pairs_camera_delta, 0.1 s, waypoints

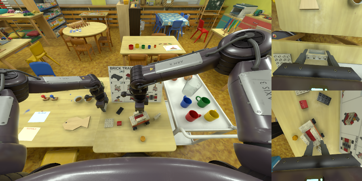R 30 119 579, 6 64 76, 7 -77 64, 25. L -247 131 734, 0 64 77, -1 -77 64, 63. Base. Head -1 50. Camera 668, 0 -64 -77

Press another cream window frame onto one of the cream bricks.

R: position x=+14 y=+3 z=+0 rotation rx=-2.6 ry=+22.9 rz=+21.6 | L: position x=+1 y=+0 z=+0 rotation rx=-0.1 ry=-0.6 rz=-0.1 grip=-10 | base forward=+0 left=+0 turn_left=+0.0 | head pan=+0.3 tilt=+0.1
